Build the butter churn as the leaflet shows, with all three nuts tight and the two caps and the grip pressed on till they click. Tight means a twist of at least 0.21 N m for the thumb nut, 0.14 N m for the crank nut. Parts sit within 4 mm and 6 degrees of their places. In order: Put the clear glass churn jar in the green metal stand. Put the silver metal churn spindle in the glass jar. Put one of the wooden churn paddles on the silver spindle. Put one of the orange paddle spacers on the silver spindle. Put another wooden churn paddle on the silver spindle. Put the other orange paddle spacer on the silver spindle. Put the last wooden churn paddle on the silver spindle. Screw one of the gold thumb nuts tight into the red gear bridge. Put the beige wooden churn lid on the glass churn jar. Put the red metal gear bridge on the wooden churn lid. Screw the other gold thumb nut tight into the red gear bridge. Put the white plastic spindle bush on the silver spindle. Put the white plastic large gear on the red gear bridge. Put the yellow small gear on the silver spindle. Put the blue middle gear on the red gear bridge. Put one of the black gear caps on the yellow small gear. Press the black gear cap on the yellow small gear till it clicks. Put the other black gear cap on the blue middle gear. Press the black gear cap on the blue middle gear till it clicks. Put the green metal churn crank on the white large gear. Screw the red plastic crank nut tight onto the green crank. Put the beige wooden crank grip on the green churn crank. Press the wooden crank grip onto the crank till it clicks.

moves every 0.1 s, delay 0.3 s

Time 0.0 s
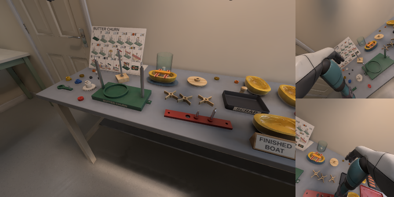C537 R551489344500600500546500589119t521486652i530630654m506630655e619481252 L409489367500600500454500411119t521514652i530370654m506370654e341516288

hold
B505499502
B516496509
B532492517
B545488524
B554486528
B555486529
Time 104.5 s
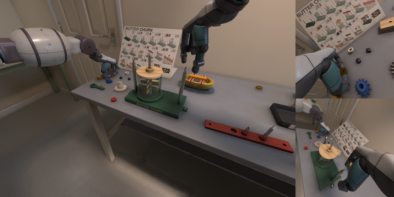C537 R539536343499600500482499598037t521518653i521597655m509554593e631497247 L443592430501600500447500415012t525465633i526422635m509444578e361524316

R532517480t500509500i501495500e520512468
R532517480500501499500t500509500i500495500e519514468
R532517480t500501499i500495499m500500499e518514467
R532517480499501500500t500499500i500499500m500501500e516514467
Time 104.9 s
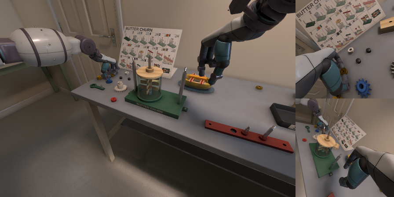C537 R552543335499600500483500599018t521529653i523583655m509554593e641503235 L443592430501600500447500415012t525465633i526422635m509444578e361524316

R533517480499501500500t500501500i500499500e516516465
R533518480i500498500e514515464
R532518480500501500500t501508498i501492498m500500497
R531518480499502500500t500501500i500501500m499500500
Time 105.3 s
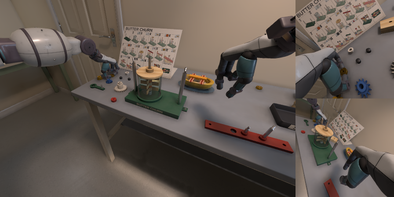C537 R566551326500600500485500599013t521533653i523579655m509554593e649509220 L443592430501600500447500415012t525465633i526422635m509444578e361524316

R530515482t500502500i500499500
R527515483t500505499i500496499m500500498
R520515487500501500500t500499501i500502501m500500501
R515515491e502506483
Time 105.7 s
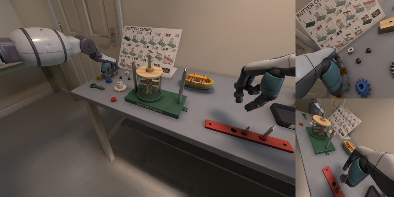C537 R579558317500600500487500599007t522538652i524576654m508555592e655516205 L443592429501600500447500415012t525465633i526422635m509444578e361524316

R508513496i499505501
R503510499t500499500
R500506500
R499502500
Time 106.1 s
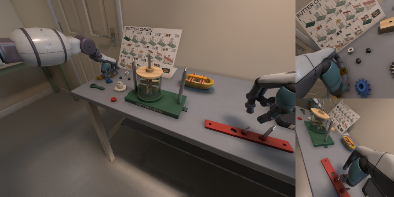C537 R587564312500600500488500599009t522537653i524578655m508555593e657521194 L443592430501600500447500415012t525465633i526422635m509444578e361524316

hold
hold
R501510500
R502521499500501500500
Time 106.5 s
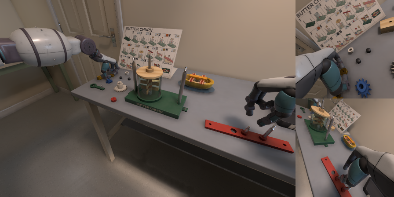C537 R587566312500600500488500599009t522537653i523579655m508555593e657522193 L443592430501600500447500415012t525465633i526422635m509444578e361524316

R502529499
R501530499e501508497
R500526500e501506498
R500518500e500505500
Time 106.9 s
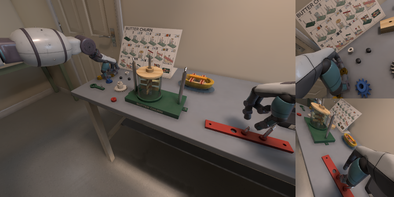C537 R588572312500600500489500599009t522537653i523579655m508555593e657524192 L443592430501600500447500415012t525465633i526422635m509444578e361524316

R500509500e500506501
R500502500e500502500 Lt499494498
hold
hold
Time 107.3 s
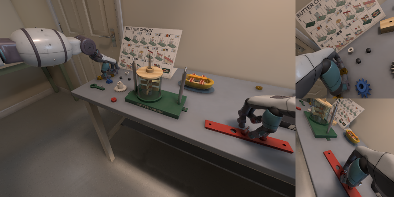C537 R588582311500600500489500599009t522537653i523579655m508555593e658528192 L443592430501600500447500415012t525465633i526422635m509444578e361524316

Rt500502500i500499500
Rt500505500i501495500
hold
Rt500504500i501495500
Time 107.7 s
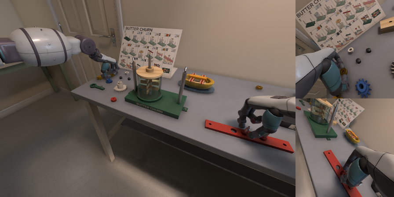C537 R588582311500600500489500599009t522537653i523579655m508555593e658528192 L443592430501600500447500415012t524465633i526422635m509444578e361524316

Rt500504500i500495500
Rt500504500i500495500
Rt499504500i500495500
Rt500502499i501497499m500500499
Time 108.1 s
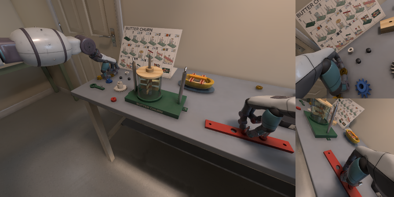C537 R588582311500600500489500599001t522542653i524573655m508555593e658528192 L443592430501600500447500415012t524465633i526422635m509444578e361524316

Rt501509497i502490496m500499497
Rt502516494i503484493m500499496
Rt502518494i503482493m500500496
Rm501500496
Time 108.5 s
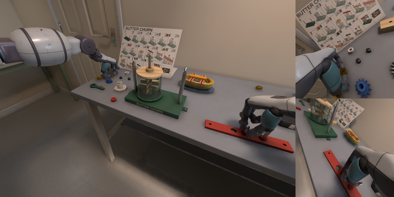C537 R588582311500600500489500599000t522544653i524571655m508555593e658528192 L443592430501600500447500415012t524465633i526422635m509444578e361524316

Rm501500496
Rm500500496
Rm500500496
R500499500
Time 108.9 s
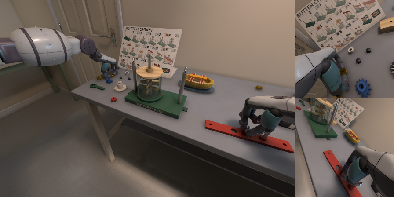C537 R588582311500600500489500599000t522545653i525569654m509554587e658528192 L443592430501600500447500415012t524465633i526422635m509444578e361524316

R500494500m500500496
R500488500
R500480501
R499472501m500501498
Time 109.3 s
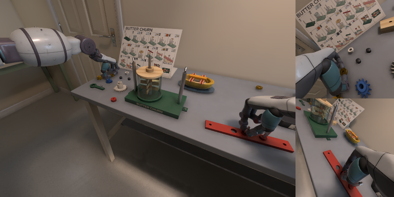C537 R588582311500600500489500599000t522545653i525569654m509554583e658528192 L443592430501600500447500415012t524465633i526422635m509444578e361524316

R497459501e498483504
R493449502e496477508
R479446505500501500500e494473520 Lt502494498
R462453508e490471535
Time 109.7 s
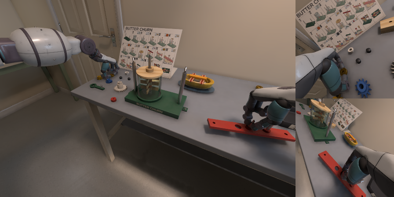C537 R588572311500600500489500599000t520546653i525569654m509555579e657526192 L443592430501600500447500415012t524465633i526422635m509444578e361524316

R449459512499501499500t505517494i502484494e487468545
R444466514499502499500e483469551
R442470515e478469553
R442472518501501500500e473467552
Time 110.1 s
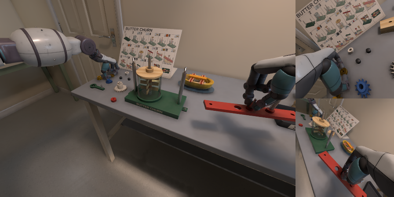C537 R577552314500600500490500599000t520546653i525569654m509555579e655515200 L443592430500600500447500415012t525465633i526422635m509444578e361524316

R443473522501501500500e470469552
R446472527500502500500e466470552
R449472533e462471550
R453473537500502500500e460476548
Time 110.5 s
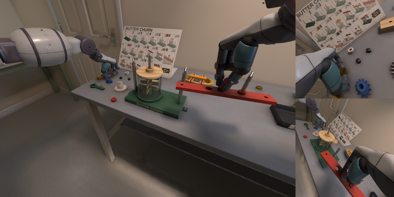C537 R553539321500600500492500600000t521546653i524569655m509555579e646502222 L443592430500600500447500415012t525465633i526422635m509444578e361524316

R457473542e460492552
R460473546501501500500e459498551
R463475548501501500500e457493544
R465476547501502500500e456486535
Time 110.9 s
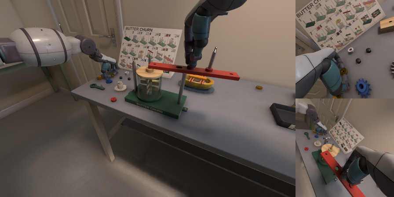C537 R532527336500600499495501600000t521546653i524569655m509555579e630490244 L443592430500600500447500415012t525465633i526422635m509444578e361524316

R469487542e461492530
R475501535e470501525
R487513521e486505514
R497517508
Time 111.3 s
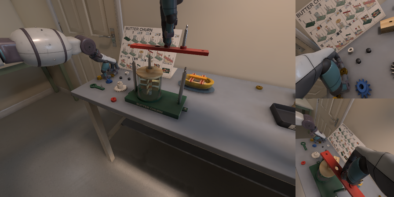C537 R516517356500600498497502600000t521546653i524569655m509555579e612486263 L443592430500600500447500415012t525465633i526422635m509444578e361524316

R502512500
hold
R500499499501501500500
Rt505517494
